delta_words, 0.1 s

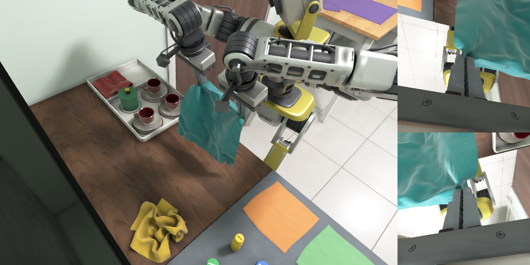R 32 482 613, 23 95 20, -66 0 75, 2. L 143 481 490, 23 95 21, -67 0 74, 2. Base. Camera 750, 4 76 65, 100 -5 0

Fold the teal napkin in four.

R right 24 up 3 away 17 tipaway 1 ccw 1 tipright 2 open 2 L right 25 up 3 away 16 tipaway 1 tipright 2 open 2 B500500500
